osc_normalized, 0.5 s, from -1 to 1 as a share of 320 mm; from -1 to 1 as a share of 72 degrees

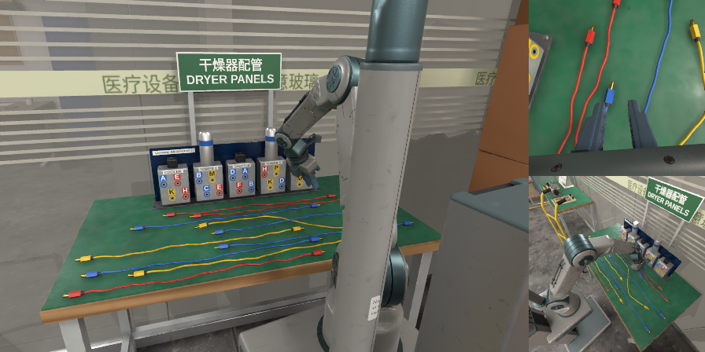R 579 -206 107, 9 -50 -86, -99 -17 0, 24. Camera -305 373 535, 85 -38 -36, -41 -91 1

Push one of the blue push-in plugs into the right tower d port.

[0.058, -0.064, -0.131, 0.008, -0.003, -0.202, 0.57]
